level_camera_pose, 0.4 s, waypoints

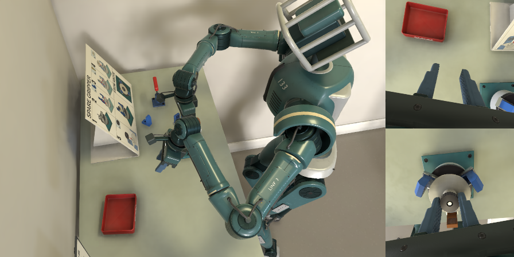R -35 999 863, 0 100 0, -32 0 95, 29. L -114 951 639, -45 89 1, 2 0 100, 36. Base. Camera 2006, 0 77 64, 100 1 0
R491750466500600500468500595029 L472738410455589501502500600036 B500500500

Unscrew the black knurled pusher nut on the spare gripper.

R491750466500600500405500531017
